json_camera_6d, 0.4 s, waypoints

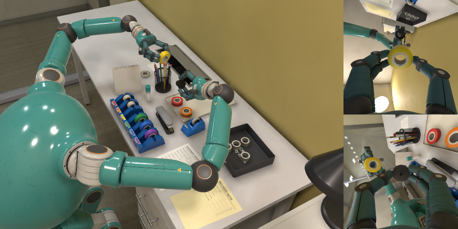R 43 -121 1278, -57 -23 79, 15 91 37, 31, tips 0 -25 145, 12 24 146, -12 24 147. L -38 -241 1315, 63 67 -39, 73 -36 58, 46, tips 0 32 146, 12 -31 147, -12 -31 147. Base. Camera 985, 0 -74 -68
{"right": {"position": [0.043, -0.121, 1.278], "rotation": [0.806, -0.335, 0.488, 0.154, 0.915, 0.374], "gripper": 0.031, "thumb": [0.000, -0.025, 0.145], "index": [0.012, 0.024, 0.146], "middle": [-0.012, 0.024, 0.147]}, "left": {"position": [-0.038, -0.241, 1.315], "rotation": [-0.253, 0.651, 0.716, 0.731, -0.356, 0.582], "gripper": 0.046, "thumb": [0.000, 0.032, 0.146], "index": [0.012, -0.031, 0.147], "middle": [-0.012, -0.031, 0.147]}, "base": [0.000, 0.000, 0.000]}

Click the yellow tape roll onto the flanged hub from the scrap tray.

{"right": {"position": [0.016, -0.179, 1.244], "rotation": [0.790, -0.387, 0.475, -0.049, 0.732, 0.679], "gripper": 0.017, "thumb": [0.000, -0.016, 0.143], "index": [0.012, 0.018, 0.145], "middle": [-0.012, 0.017, 0.145]}, "left": {"position": [-0.054, -0.252, 1.288], "rotation": [-0.049, 0.713, 0.699, 0.775, -0.414, 0.477], "gripper": 0.031, "thumb": [0.000, 0.015, 0.141], "index": [0.012, -0.017, 0.144], "middle": [-0.012, -0.016, 0.143]}, "base": [0.000, 0.000, 0.000]}
